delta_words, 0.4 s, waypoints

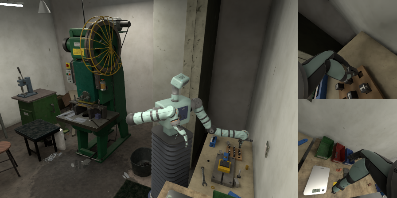R 211 709 1041, 0 100 0, 55 -1 -84, 81, tips 13 -10 103, 18 89 104, 3 90 105. L 922 1140 1614, 0 100 0, -26 0 -97, 4, tips 13 -28 104, 14 -52 105, 5 -37 56. Base. Camera 2083, 0 37 93, 100 0 0

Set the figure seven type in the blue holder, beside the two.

R near 1 tipaway 0 L left 31 up 28 away 30 cw 16 close 4t501489497i501511496m500500498 B500501500
